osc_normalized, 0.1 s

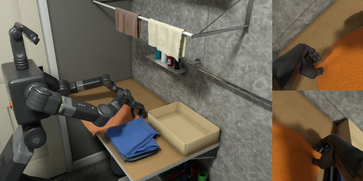R 637 -66 816, -2 2 -100, 100 -1 -2, 24, tips 15 26 125, 21 65 126, 4 65 126, -13 65 122, -28 66 109. L 636 164 816, -1 0 -100, -100 2 1, 26, tips 14 -25 124, 21 -65 126, 4 -66 125, -12 -67 121, -28 -66 109. Base. Camera -149 -1363 1806, 46 76 -46, 85 -52 -1

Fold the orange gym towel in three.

[-0.008, -0.001, 0.000, 0.000, 0.000, 0.000, 0.69, 0.000, 0.010, 0.000, 0.000, -0.012, 0.000, 0.000, -0.011, 0.000, 0.000, -0.009, 0.000, 0.000, -0.010, 0.000, -0.007, 0.000, 0.000, 0.000, 0.000, 0.000, 0.66, 0.000, -0.007, 0.000, 0.000, 0.008, 0.000, 0.000, 0.012, 0.000, 0.000, 0.007, 0.000, -0.001, 0.010, 0.000, 0.000, 0.000, 0.000]
